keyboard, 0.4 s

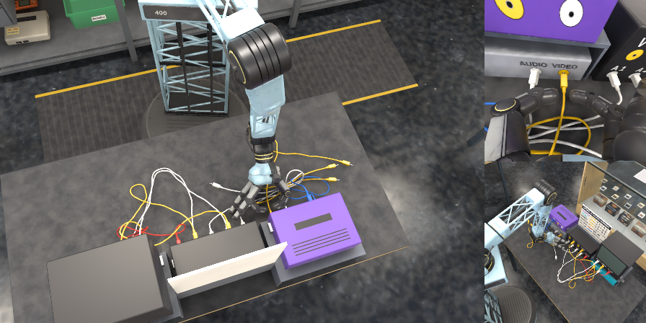R 173 1346 419, 14 59 -79, -96 -10 -25, 17, tips 0 -23 157, 30 126 155, 0 17 161, -30 126 156. Base. Camera 1374, 5 91 41, 100 -6 0

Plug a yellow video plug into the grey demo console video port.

> x4 thumb 0 4 0 middle 0 -3 -1
